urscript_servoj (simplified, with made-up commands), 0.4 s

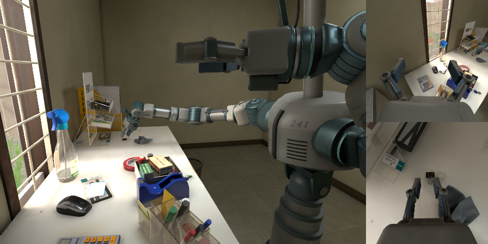R joints 75 57 -48 60 -142 75 55, 649 -666 45, 34 -50 -79, -84 -55 -1, 30. L joints 78 47 -12 129 -113 73 22, 512 187 443, 81 -58 -7, -58 -81 -11, 96. Torso joints 189. Base. Camera 598 492 429, -24 -93 -26, -97 24 3
right: servoj([1.3126, 0.9933, -0.8400, 1.0514, -2.4742, 1.3102, 0.9654])
right: rq_move(175)
left: servoj([1.3562, 0.8151, -0.2030, 2.2515, -1.9744, 1.2745, 0.3754])
left: rq_move(0)
set_torso([0.189])
set_base([0.000, 0.000, 0.0000])

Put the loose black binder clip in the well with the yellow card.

right: servoj([1.3096, 0.9746, -0.8466, 1.0173, -2.4901, 1.2854, 0.9683])
left: servoj([1.3553, 0.8153, -0.2023, 2.2517, -1.9741, 1.2738, 0.3751])
